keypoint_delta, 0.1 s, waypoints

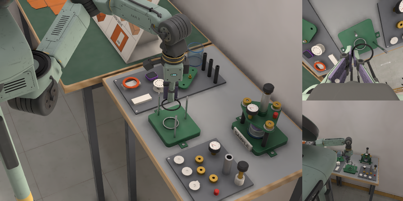R 68 898 957, 0 100 0, 4 0 -100, 3. Base. Camera 1005, 1 69 72, 100 -1 0

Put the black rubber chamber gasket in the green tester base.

R501545499502500494502500503 B500500500
